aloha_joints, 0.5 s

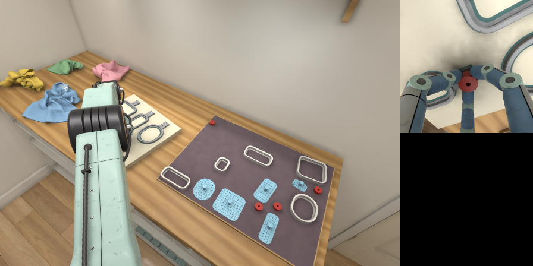R joints -51 70 44 -3 64 121, 424 542 868, -1 0 -100, 38 -93 0, 20, tips 0 -15 146, 18 5 147, -16 12 146. Torso joints 318. Base. Camera 81 -34 1551, 60 35 -72, 53 -84 4
[-0.893, 1.224, 0.763, -0.058, 1.114, 2.103, 0.14, 0.000, -0.015, 0.146, 0.018, 0.005, 0.147, -0.016, 0.012, 0.146, 0.318, 0.000, 0.000, 0.000]

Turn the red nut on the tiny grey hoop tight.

[-0.893, 1.222, 0.768, -0.059, 1.110, 2.110, 0.20, 0.000, -0.022, 0.146, 0.023, 0.008, 0.147, -0.021, 0.015, 0.146, 0.318, 0.000, 0.000, 0.000]
